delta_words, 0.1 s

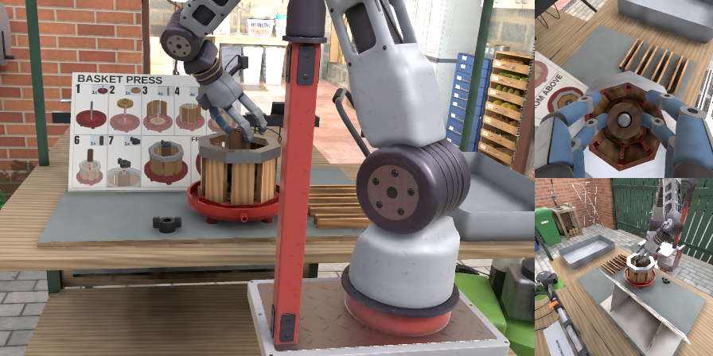R -37 269 1163, 46 79 39, 64 1 -77, 61, tips 18 -39 146, 18 39 146, -18 29 146, -18 -29 146. Base. Camera 472, 2 31 95, 100 -5 0

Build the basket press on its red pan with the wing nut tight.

R down 3 tipaway 0t500500500i500500500m500481495r500518495 B500500500
